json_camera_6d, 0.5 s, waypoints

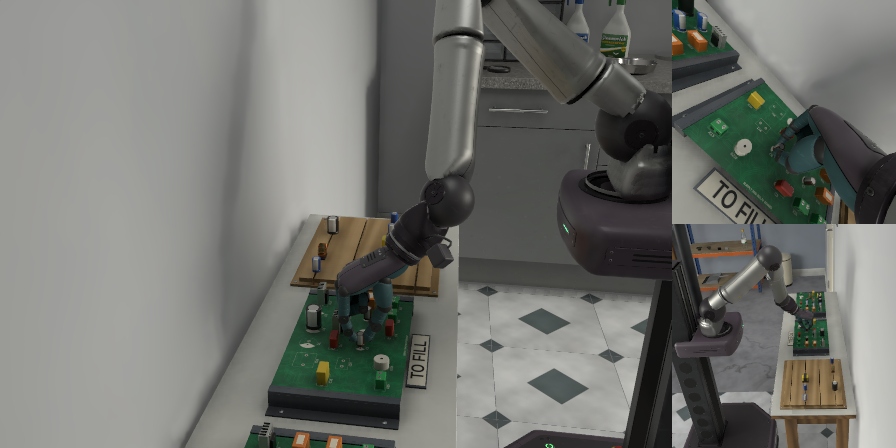R 36 162 1017, -4 92 39, -100 0 -9, 0, tips 16 36 123, 17 57 125, 7 45 63, -10 43 56, -22 42 51. Base. Camera 586, -1 -92 -39
{"arm": {"position": [0.036, 0.162, 1.017], "rotation": [0.077, 0.396, -0.915, -0.996, -0.002, -0.085], "gripper": 0.000, "thumb": [0.016, 0.036, 0.123], "index": [0.017, 0.057, 0.125], "middle": [0.007, 0.045, 0.063], "ring": [-0.010, 0.043, 0.056], "little": [-0.022, 0.042, 0.051]}, "base": [0.000, 0.000, 0.000]}

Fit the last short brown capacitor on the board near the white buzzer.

{"arm": {"position": [0.037, 0.172, 1.021], "rotation": [0.078, 0.395, -0.915, -0.996, 0.000, -0.085], "gripper": 0.000, "thumb": [0.019, 0.063, 0.111], "index": [0.021, 0.029, 0.111], "middle": [0.007, 0.045, 0.063], "ring": [-0.011, 0.043, 0.056], "little": [-0.021, 0.042, 0.052]}, "base": [0.000, 0.000, 0.000]}
